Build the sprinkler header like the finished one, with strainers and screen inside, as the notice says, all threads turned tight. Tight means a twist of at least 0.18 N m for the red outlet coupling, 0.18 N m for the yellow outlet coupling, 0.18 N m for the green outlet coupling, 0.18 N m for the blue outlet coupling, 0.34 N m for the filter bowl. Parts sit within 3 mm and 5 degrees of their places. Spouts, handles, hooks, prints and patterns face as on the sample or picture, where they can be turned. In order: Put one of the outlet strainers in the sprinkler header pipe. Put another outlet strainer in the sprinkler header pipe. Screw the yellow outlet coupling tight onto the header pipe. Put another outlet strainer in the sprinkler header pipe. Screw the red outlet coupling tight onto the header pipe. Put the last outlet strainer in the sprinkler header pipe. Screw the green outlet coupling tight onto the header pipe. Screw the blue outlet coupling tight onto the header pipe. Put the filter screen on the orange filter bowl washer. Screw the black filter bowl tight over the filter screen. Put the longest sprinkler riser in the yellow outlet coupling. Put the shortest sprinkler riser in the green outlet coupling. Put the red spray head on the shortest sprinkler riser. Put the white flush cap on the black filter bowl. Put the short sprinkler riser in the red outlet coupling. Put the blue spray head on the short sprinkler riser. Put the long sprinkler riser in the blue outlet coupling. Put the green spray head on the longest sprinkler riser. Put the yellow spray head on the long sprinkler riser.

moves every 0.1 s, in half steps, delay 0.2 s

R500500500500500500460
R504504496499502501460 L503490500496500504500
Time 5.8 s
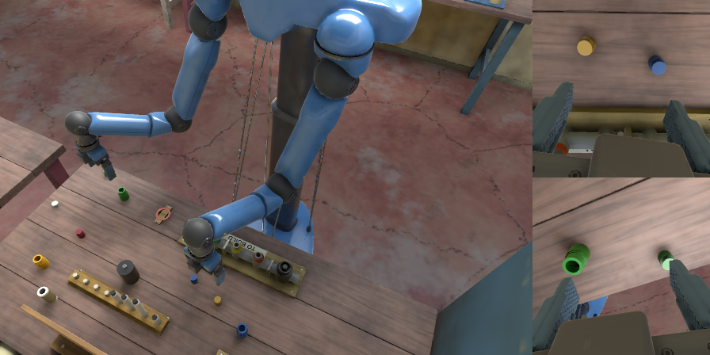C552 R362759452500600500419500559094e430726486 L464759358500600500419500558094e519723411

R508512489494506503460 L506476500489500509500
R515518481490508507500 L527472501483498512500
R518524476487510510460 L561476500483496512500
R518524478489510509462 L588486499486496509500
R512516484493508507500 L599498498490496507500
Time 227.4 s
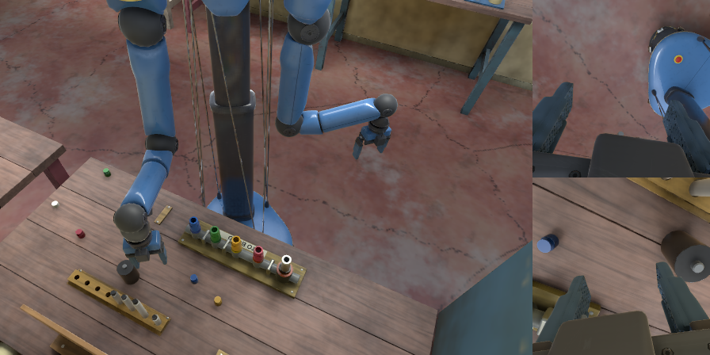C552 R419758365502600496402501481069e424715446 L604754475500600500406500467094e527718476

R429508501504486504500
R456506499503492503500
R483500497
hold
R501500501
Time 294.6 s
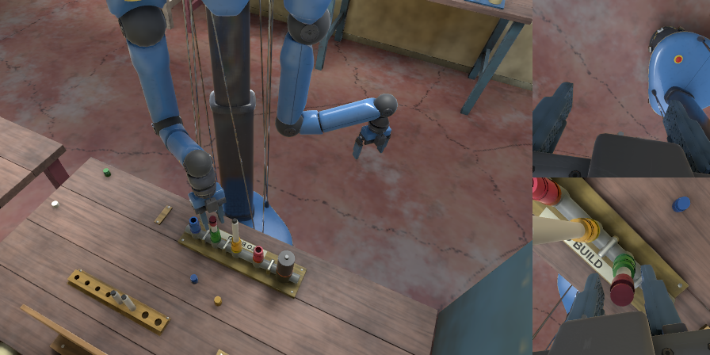C552 R467747392512597477412500452040e424718471 L604754475500600500406500467094e527718476

R477450492
R443462478503498500500
R416480469504498501500
R403498465504500504500
R399508466504500504500
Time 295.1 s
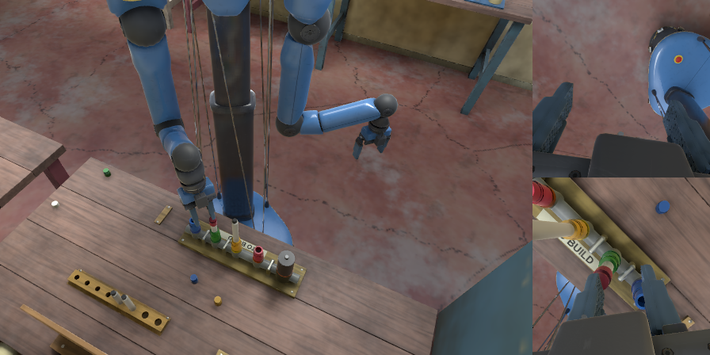C552 R459737389512597478413500452040e426718468 L604754475500600500406500467094e527718476

R398512471
R395514479503498503500
R395518490504498504500
R395522499504500504500
R395524510504500504500
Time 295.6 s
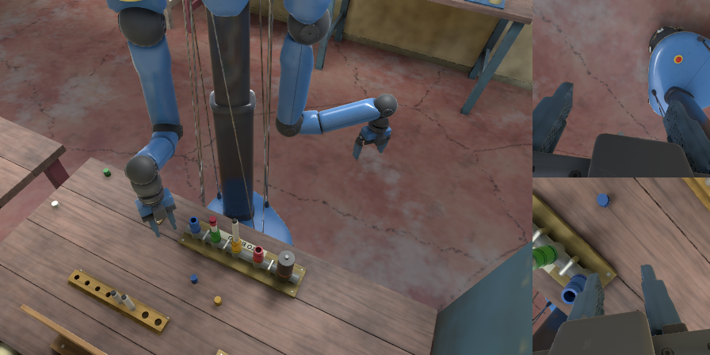C552 R431740381511598482413501450040e425718464 L604754475500600500406500467094e527718476

R399528521504500504500
R402532533504498504500
R403532540504498504500
R407532544504500504500
R409534548504500504500
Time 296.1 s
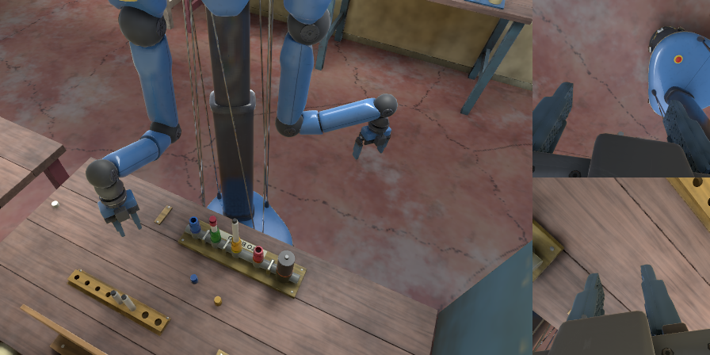C552 R400748388509599487414501449040e423718465 L604754475500600500406500467094e527718476

R410536550506500506500
R410536550506498506500
R409534548504498504500
R407534550504500504500
R407534550504500504500
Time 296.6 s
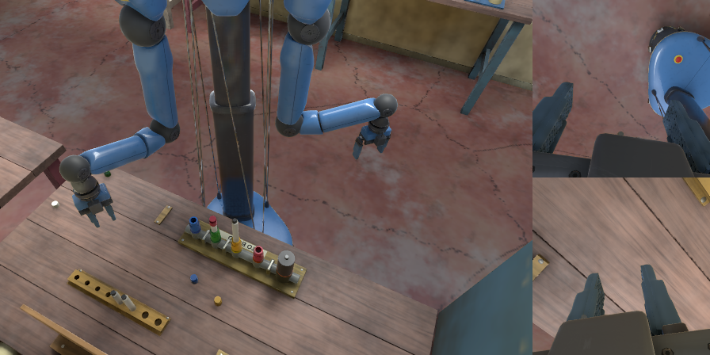C552 R377756400506599490414500448040e423718466 L604754475500600500406500467094e527718476

R409534548504498504500
R409534548504498504500
R410534550506500506500
R409534548506500506500
R409534548506498503500
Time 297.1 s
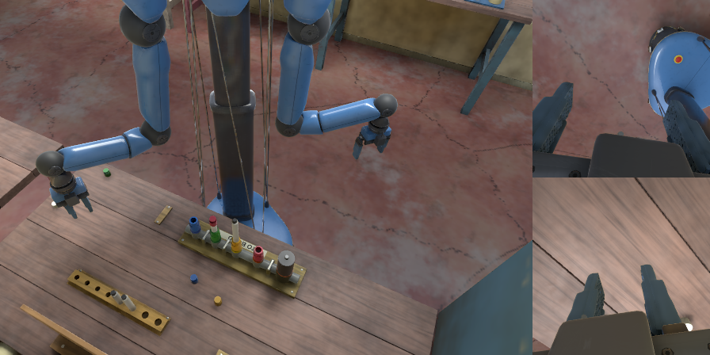C552 R352765413504600493415500448040e416717462 L604754475500600500406500467094e527718476

R410534550506498503500
R410534550504500504500
R409532548504500504500
R420528542504498504500
R441522532
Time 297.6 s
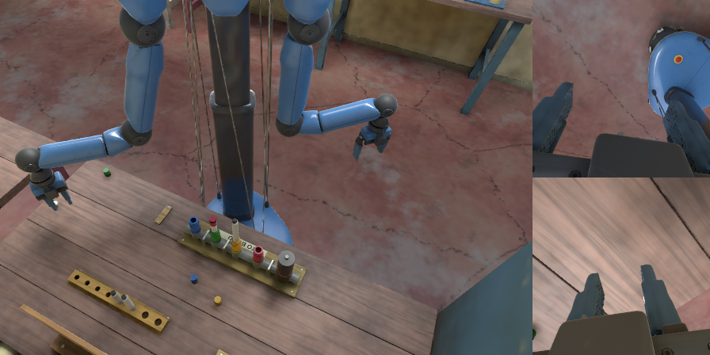C552 R327775427502600498415500447040e402714459 L604754475500600500406500467094e527718476

R464514520503500503500
hold
hold
R501498499
hold
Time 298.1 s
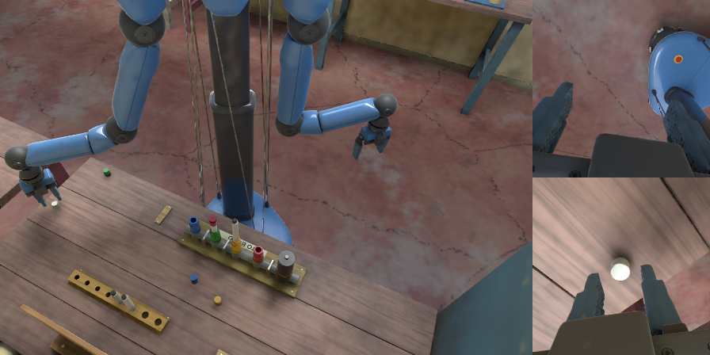C552 R316779433500600500416500446040e391711458 L604754475500600500406500467094e527718476

R500510500
R500526500
R503532500
R503528500
R500518500
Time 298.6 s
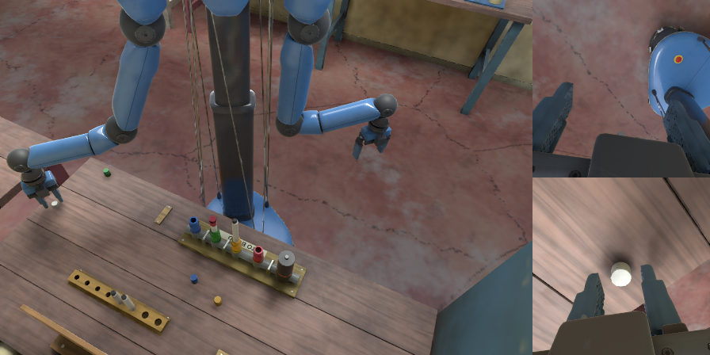C552 R316782433500600500416500446040e391710457 L604754475500600500406500467094e527718476

R500506500
hold
hold
R500500500500500500460
hold
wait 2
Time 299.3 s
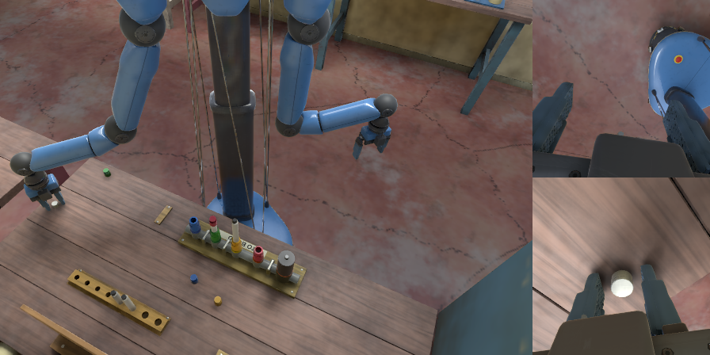C552 R316786433500600500416500446040e390710457 L604754475500600500406500467094e527718476

hold
hold
hold
hold
R500490500
R500472500
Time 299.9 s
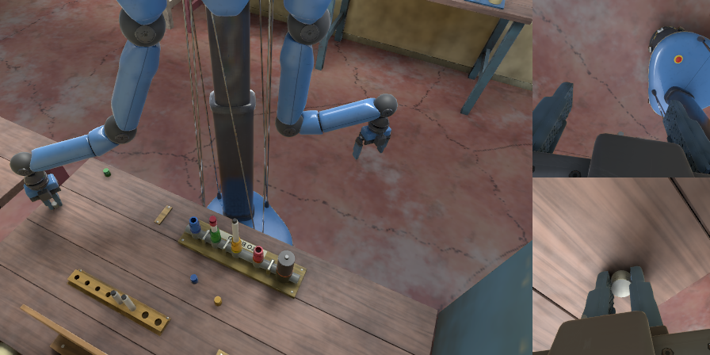C552 R316786433500600500416500446020e390710457 L604754475500600500406500467094e527718476

R510462496
R525460488
R532468484
R532482484
R522492488
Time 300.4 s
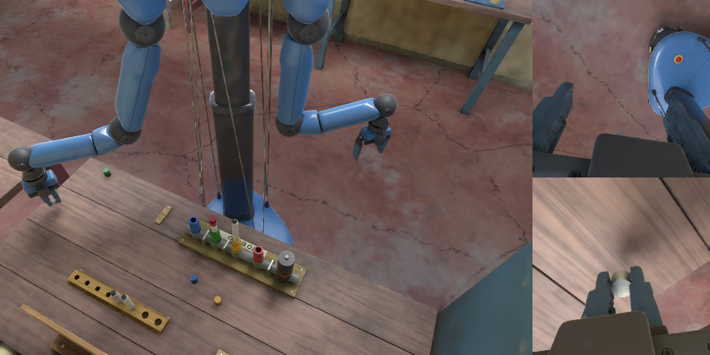C552 R320777430500600500416500446020e395712458 L604754475500600500406500467094e527718476

hold
hold
hold
R500500500
R515498493
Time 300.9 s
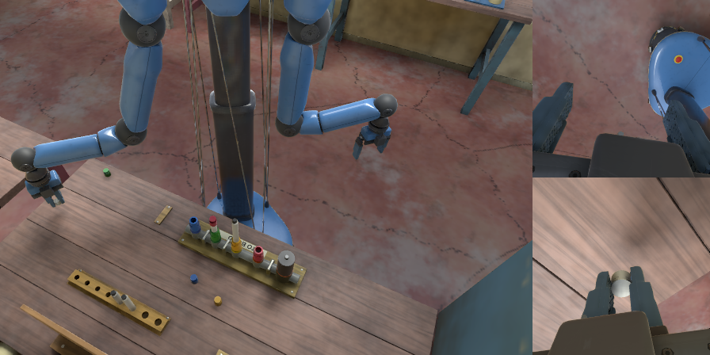C552 R323776429500600500416500446020e398713458 L604754475500600500406500467094e527718476

R539494480
R565488468500498500500
R583484458
R593484453
R597484452
